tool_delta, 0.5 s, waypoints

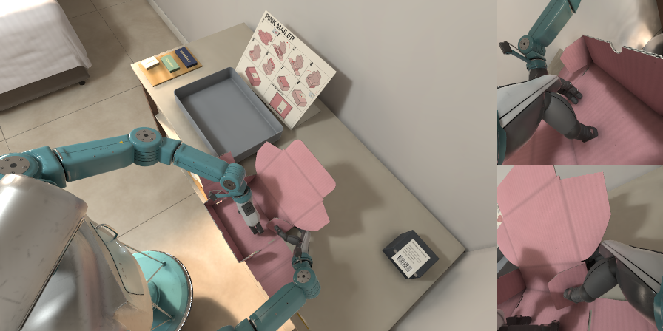R 211 928 242, -60 42 68, 80 29 52, 35, tips 16 13 125, 21 63 125, 4 63 125. L 89 949 258, 13 99 7, -55 1 84, 66, tips 15 -6 124, 21 -88 125, 4 -85 125. Base. Camera 1767, 8 89 45, 100 -9 0

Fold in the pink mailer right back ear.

R495501502502502504486t499513498i500497498m500499499 L502504513499500500486t501497500i501503501m500499500 B501500500
